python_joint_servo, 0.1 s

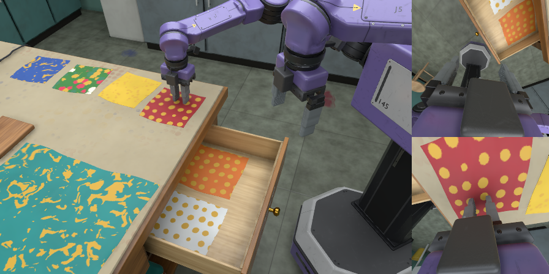R joints 115 50 59 66 76 104 117, 599 -414 873, 1 0 -100, 67 -74 1, 25. L joints 153 -5 42 69 20 -106 74, 477 -12 1072, 0 0 -100, 0 -100 0, 94. Torso joints 605. Camera 816 384 1510, -24 -66 -71, -92 39 -4
right.servo_j([2.001, 0.866, 1.034, 1.147, 1.327, 1.816, 2.037])
right.gripper.move(0.025)
left.servo_j([2.678, -0.090, 0.726, 1.209, 0.344, -1.844, 1.291])
left.gripper.move(0.094)
torso.move(0.605)

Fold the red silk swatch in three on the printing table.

right.servo_j([2.083, 1.018, 0.998, 1.335, 1.273, 1.832, 2.066])
right.gripper.move(0.026)
left.servo_j([2.677, -0.091, 0.726, 1.207, 0.344, -1.845, 1.291])
